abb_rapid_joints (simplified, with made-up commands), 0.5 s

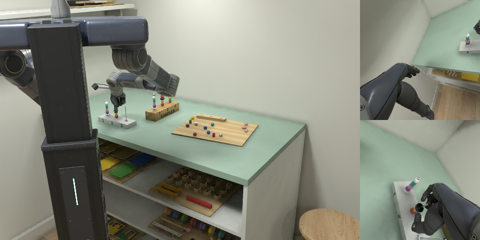R joints 34 56 -88 79 25 -60 55, 596 -128 69, 4 0 -100, 100 -1 4, 19, tips 16 23 107, 17 71 107, 7 43 74, -10 40 66, -22 39 60. L joints -44 41 52 112 -24 -98 -24, 495 182 218, 0 0 -100, -100 0 0, 96, tips 15 12 123, 21 -106 124, 4 -106 125, -13 -107 122, -28 -104 102. Torso joints 633. Base. Camera -1185 -183 683, 92 -15 -36, -17 -99 -2
T_ROB_R: MoveAbsJ [34.5,55.8,-87.6,79.2,24.6,-60.3,55.4], v10, fine, tool0;
T_ROB_R: g_MoveTo 19.1;
T_ROB_R: Set_thumb [16.4,22.8,106.9];
T_ROB_R: Set_index [16.9,70.7,107.5];
T_ROB_R: Set_middle [6.6,43.1,74.1];
T_ROB_R: Set_ring [-9.6,40.3,65.8];
T_ROB_R: Set_little [-21.5,38.7,59.6];
T_ROB_L: MoveAbsJ [-43.7,40.8,52.2,112.4,-24.2,-98.2,-24.2], v10, fine, tool0;
T_ROB_L: g_MoveTo 96.0;
T_ROB_L: Set_thumb [15.0,12.0,123.1];
T_ROB_L: Set_index [21.1,-105.7,124.2];
T_ROB_L: Set_middle [4.0,-106.2,125.3];
T_ROB_L: Set_ring [-12.5,-106.9,121.5];
T_ROB_L: Set_little [-28.1,-104.4,102.2];
Set_torso [632.8];
Set_base [0.0,0.0,0.0];

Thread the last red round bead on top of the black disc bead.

T_ROB_R: MoveAbsJ [36.8,60.0,-84.6,87.5,27.3,-70.5,58.1], v150, fine, tool0;
T_ROB_R: g_MoveTo 14.4;
T_ROB_R: Set_thumb [17.4,25.8,105.9];
T_ROB_R: Set_index [17.0,67.1,107.4];
T_ROB_R: Set_middle [5.6,43.1,74.1];
T_ROB_R: Set_ring [-10.6,40.3,65.9];
T_ROB_R: Set_little [-20.5,38.7,59.6];
T_ROB_L: MoveAbsJ [-43.7,40.8,52.2,112.4,-24.3,-98.3,-24.2], v10, fine, tool0;
Set_base [-0.1,0.1,0.0];
